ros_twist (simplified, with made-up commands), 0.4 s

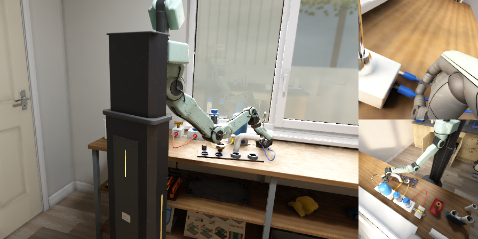R 784 -275 26, 18 15 -97, 22 -97 -11, 0, tips 20 48 129, 25 64 131, 8 54 75, -14 52 67. Base. Camera -767 -609 542, 82 53 -23, 55 -84 4

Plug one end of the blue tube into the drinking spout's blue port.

twist: {linear: {x: -0.008, y: -0.002, z: -0.001}, angular: {x: 0.00, y: 0.00, z: 0.00}}
gripper: {position: 0.000}
thumb: {thumb_x: -0.006, thumb_y: -0.024, thumb_z: 0.018}
index: {index_x: -0.006, index_y: 0.020, index_z: 0.021}
middle: {middle_x: 0.000, middle_y: 0.003, middle_z: -0.005}
ring: {ring_x: -0.001, ring_y: 0.003, ring_z: -0.003}
cmd_vel: {linear: {x: 0.001, y: 0.000}, angular: {z: 0.003}}
